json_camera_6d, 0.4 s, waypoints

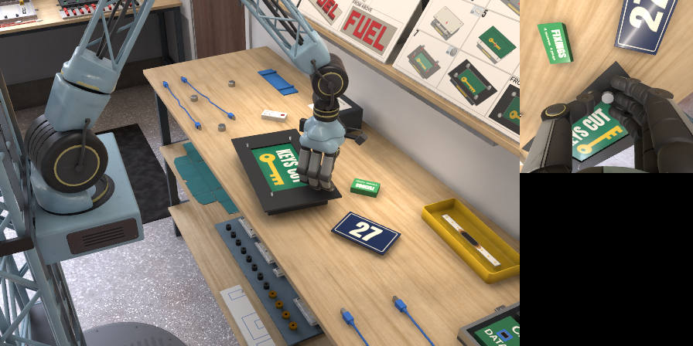R 157 11 1356, 2 82 57, -50 50 -70, 22, tips 0 -20 175, 30 16 176, 0 25 178, -30 15 176. Camera 869, -2 -82 -57
{"arm": {"position": [0.157, 0.011, 1.356], "rotation": [0.865, 0.274, -0.420, -0.501, 0.505, -0.703], "gripper": 0.022, "thumb": [0.000, -0.020, 0.175], "index": [0.030, 0.016, 0.176], "middle": [0.000, 0.025, 0.178], "ring": [-0.030, 0.015, 0.176]}}

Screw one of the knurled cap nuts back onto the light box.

{"arm": {"position": [0.155, 0.011, 1.357], "rotation": [0.970, -0.154, 0.187, 0.241, 0.554, -0.797], "gripper": 0.035, "thumb": [0.000, -0.029, 0.175], "index": [0.030, 0.024, 0.177], "middle": [0.000, 0.029, 0.178], "ring": [-0.030, 0.024, 0.177]}}
